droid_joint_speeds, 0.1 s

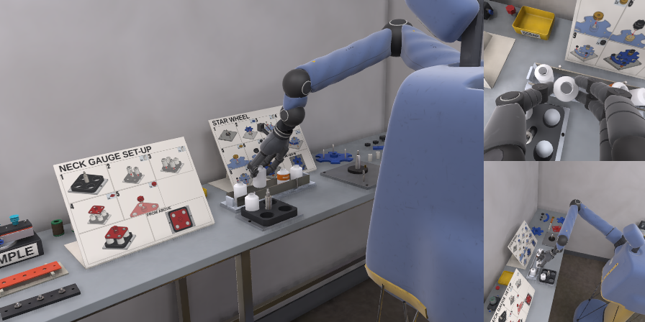R joints 109 21 -105 118 -71 -24 -99, 769 47 124, 58 12 -81, 26 -97 4, 33, tips 0 -27 176, 15 27 178, -15 29 178. Torso joints 615. Base. Camera -526 883 629, 82 -49 -29, -52 -85 -6

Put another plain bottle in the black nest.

[0.33, -0.48, -0.33, 0.00, -0.23, 0.19, 1.21, 0.88, 0.000, 0.000, 0.000, 0.000, 0.000, 0.000, 0.000, 0.000, 0.000, -0.005, 0.000, 0.000, 0.00]
